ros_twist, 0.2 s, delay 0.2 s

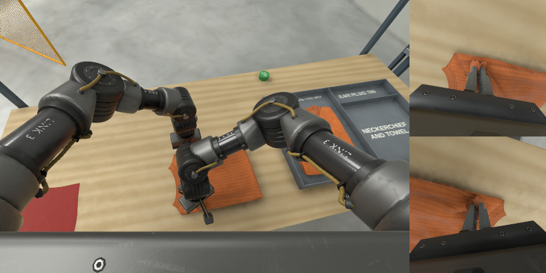R 299 25 54, 0 0 -100, -63 78 0, 7. L 514 70 53, 0 0 -100, 22 -98 0, 7. Base. Head 0 58. Camera 119 0 797, 53 0 -85, 0 -100 0

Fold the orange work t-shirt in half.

right_twist: {linear: {x: -0.004, y: 0.009, z: -0.019}, angular: {x: 0.00, y: 0.00, z: 0.00}}
right_gripper: {position: 0.007}
left_twist: {linear: {x: -0.002, y: 0.003, z: -0.017}, angular: {x: 0.00, y: 0.00, z: 0.00}}
left_gripper: {position: 0.006}
cmd_vel: {linear: {x: 0.000, y: 0.000}, angular: {z: 0.00}}
head: {pan: 0.00, tilt: 0.00}
